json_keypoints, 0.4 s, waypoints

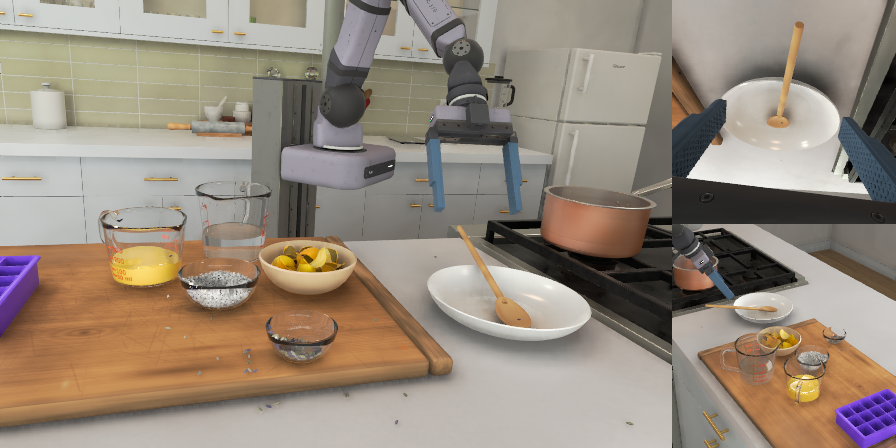R 464 -285 126, 32 -46 -83, 83 56 0, 116. Camera 630 -1089 303, -44 85 -27, 88 48 6
{"arm": {"points": [426.3, -230.0, 225.2, 408.4, -323.5, 125.5, 520.5, -246.9, 126.0]}}

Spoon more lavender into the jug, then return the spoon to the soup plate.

{"arm": {"points": [423.0, -224.7, 255.4, 399.8, -321.6, 155.7, 522.0, -238.2, 156.0]}}
